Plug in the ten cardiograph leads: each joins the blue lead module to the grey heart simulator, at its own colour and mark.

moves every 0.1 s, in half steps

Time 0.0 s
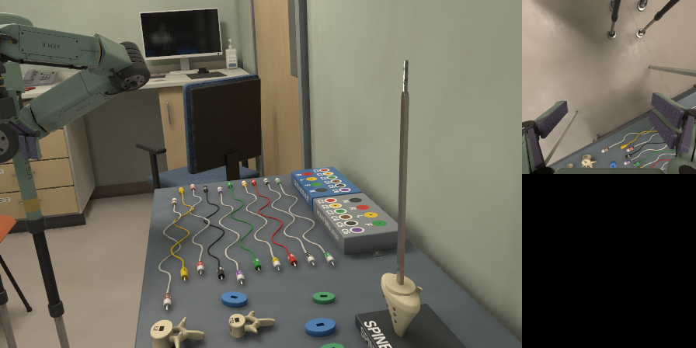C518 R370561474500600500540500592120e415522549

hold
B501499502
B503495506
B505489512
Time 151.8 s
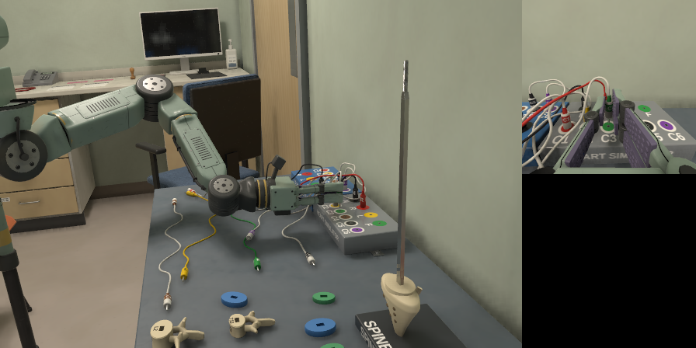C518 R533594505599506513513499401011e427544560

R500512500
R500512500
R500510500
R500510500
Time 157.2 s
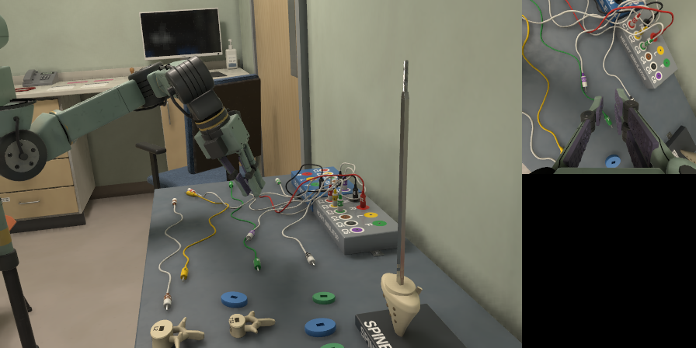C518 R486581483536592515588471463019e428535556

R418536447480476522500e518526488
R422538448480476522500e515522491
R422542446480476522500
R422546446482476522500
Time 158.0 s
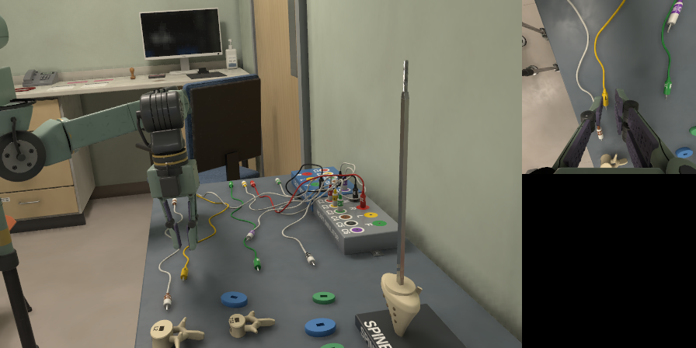C518 R455599462505600496600495501019e434549553

R488522492492490510500e497520507
R497508496
hold
R500500500
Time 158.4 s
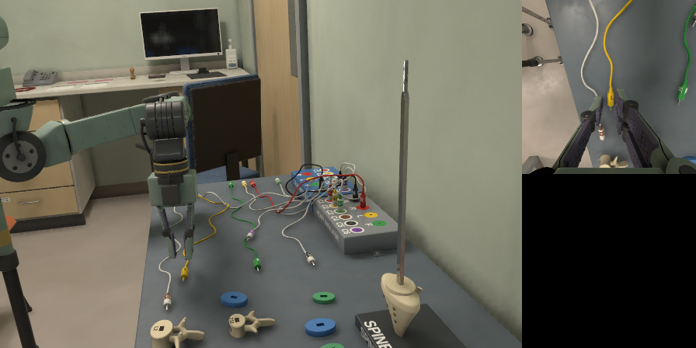C518 R453602461501600493600500506019e434552553

R502504502
R504522501
R506538501502502500500
R504538499
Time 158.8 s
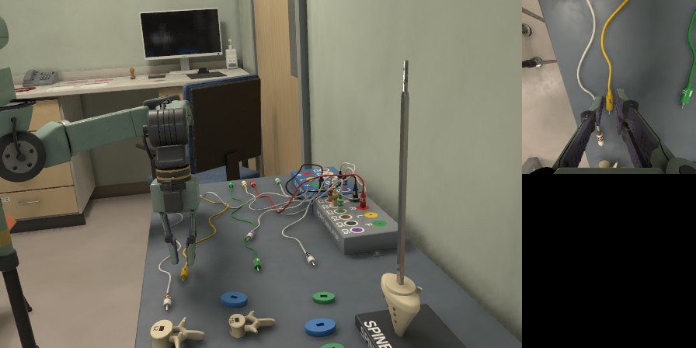C518 R454607461501600493600500505019e434554553

R502528500
R500518500
R500512500
R500506500
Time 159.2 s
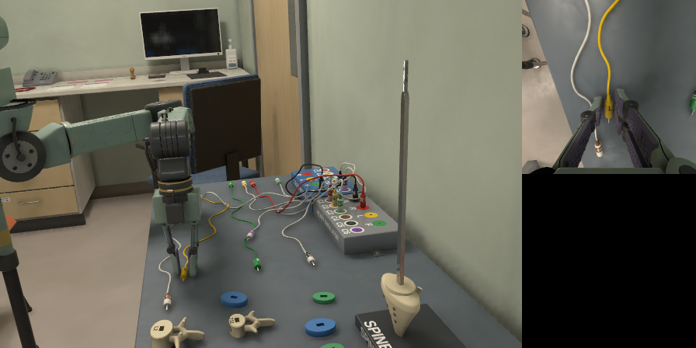C518 R455611461501600493600500505019e435557553

hold
R500504500500500502481
hold
hold
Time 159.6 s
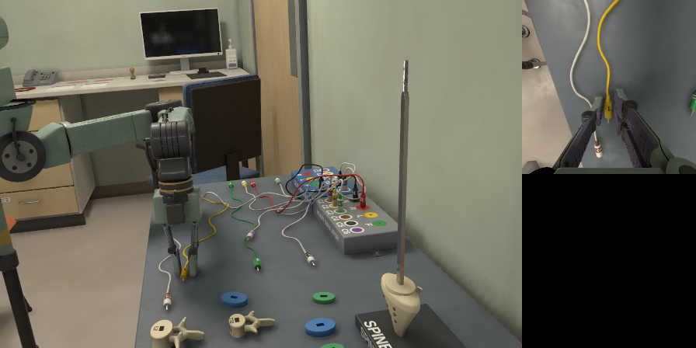C518 R455611461501600494600500505015e435557553

hold
R498502500498500500500
hold
hold
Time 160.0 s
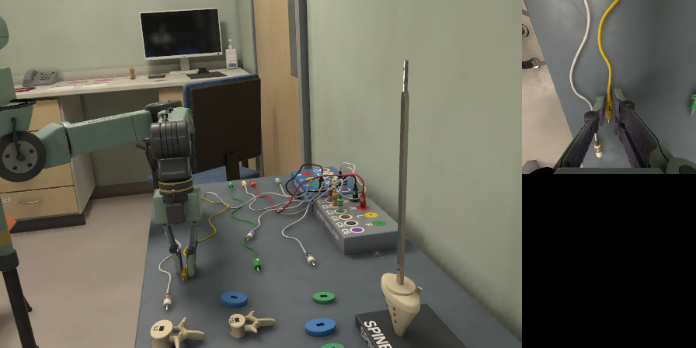C518 R455611461501600493600499505011e435557554

hold
R507482503507506495500
R518460507514514487500e509452482
R538446515519518482500e508438478
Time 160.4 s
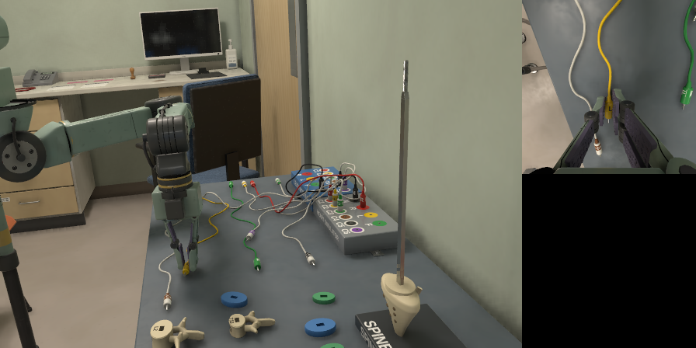C518 R456607462505600498600495499011e435552552

R557442521520520480500e504440481
R571444527520520480500e501452485
R580444531520522478500e496450489
R582450533520522478500
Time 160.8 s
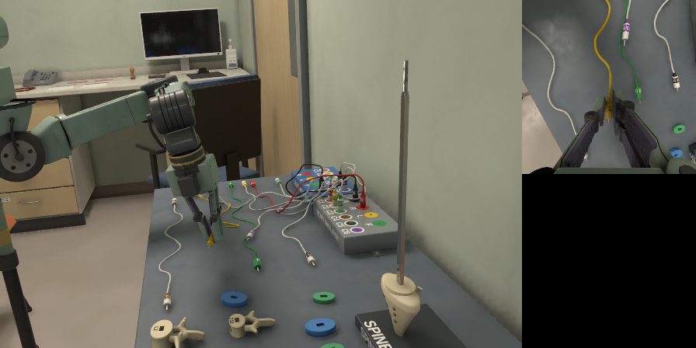C518 R471595468521597511597481482011e436541549

R589452535522522477500
R588458533522520477500
R588462533522520475500e493466493
R591466535522520475500e493472495
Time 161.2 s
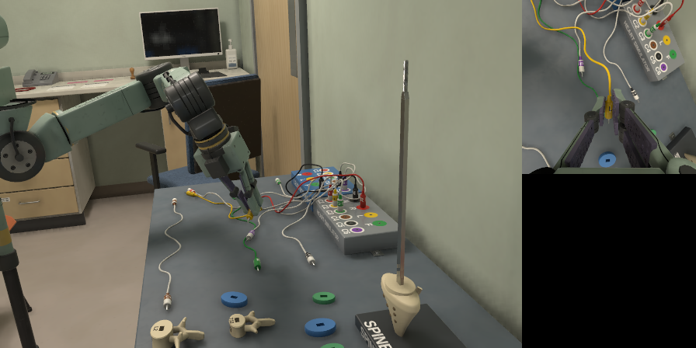C518 R490585475539590521588470463011e434533547

R591470535522520475500e493480497
R595474536522520475500e495484497
R593478535522520475500e496488499
R590482533522520475500e503512504
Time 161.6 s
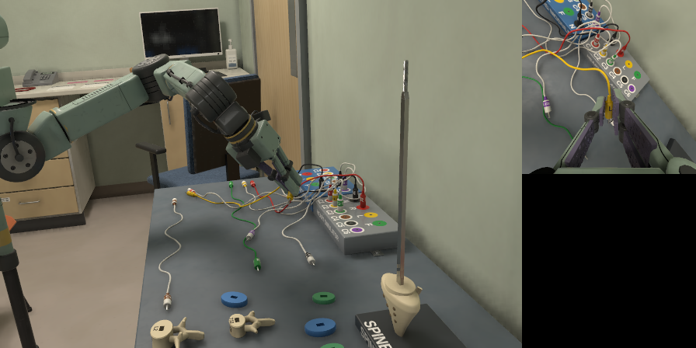C518 R510579483557577528576464446011e434529546

R586488532522520475500e507530507
R584494532524520475500
R577500529524518477500
R570504525524518477500
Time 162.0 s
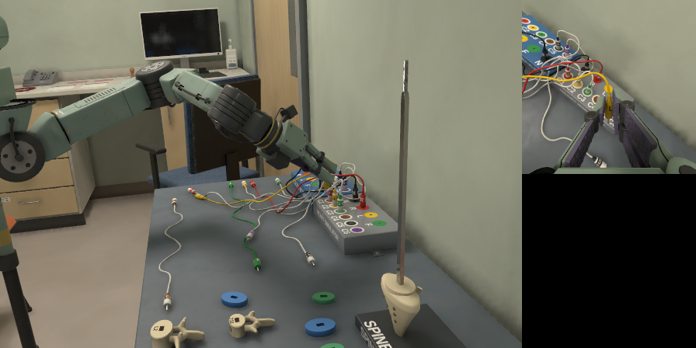C518 R528577489573561531561463430011e435534546

R564510522524520477500
R553514518524520477500
R544516518524518479500
R537520513525518481500
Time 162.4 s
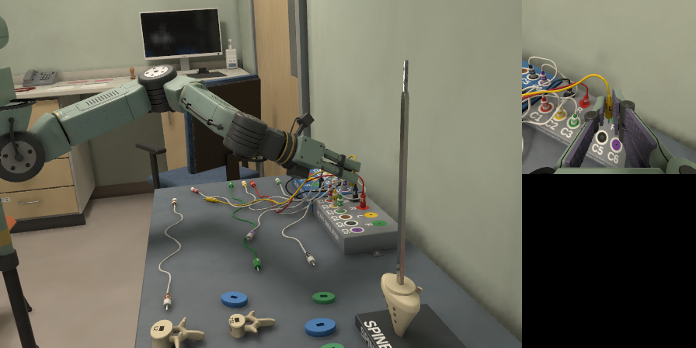C518 R541579493585543530545469416011e435537547

R531524512525520481500
R524526509525520481500e500516508
R520526508527520480500e499512506
R518528507527518480500
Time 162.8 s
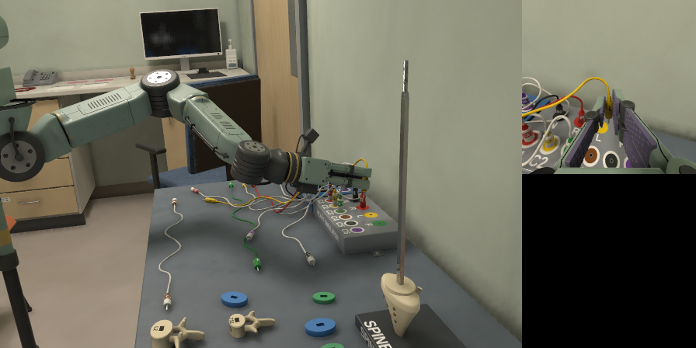C518 R547584496594524523528481406011e436540548

R515528505525518483500
R511530504525518483500
R505528505525518483500
R502518502516512491500
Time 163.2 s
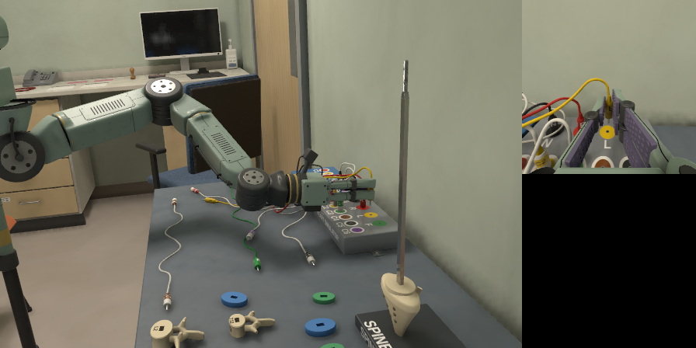C518 R549590497599508514514497401011e436545550

R500506500
hold
R500500500
hold
R500504500498500498500
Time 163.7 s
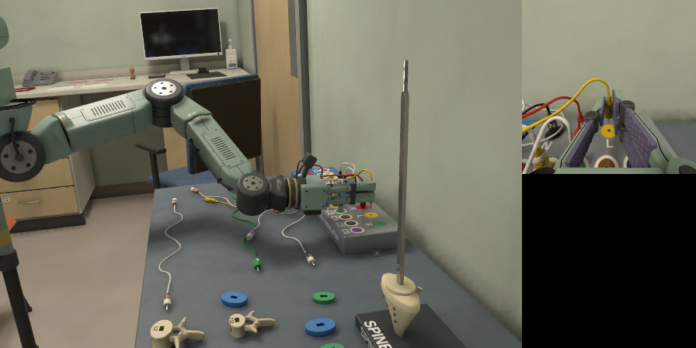C518 R549591497599506512512500401011e436546550

R498510498
R498512500
R500512500
R500512500
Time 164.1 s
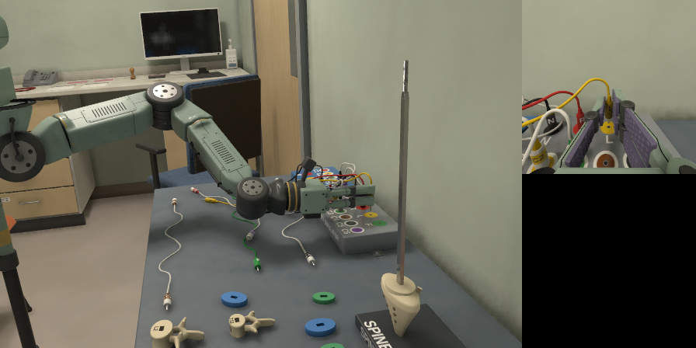C518 R549593497599506512512498401011e436548550

R500512500
R500510500
R500510500
R500512500
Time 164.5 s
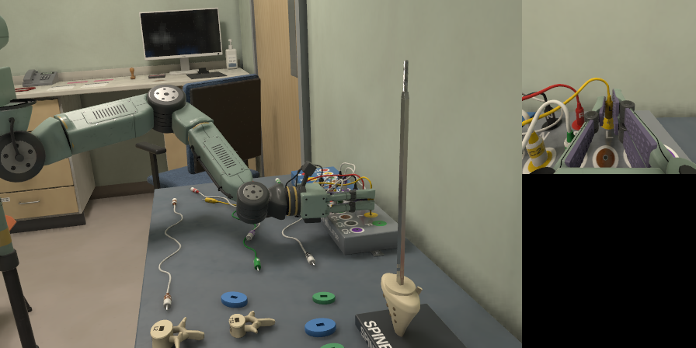C518 R549596497599505512512499401011e436550550

R500514500
R500516500498500502500
R500518500
R500518500
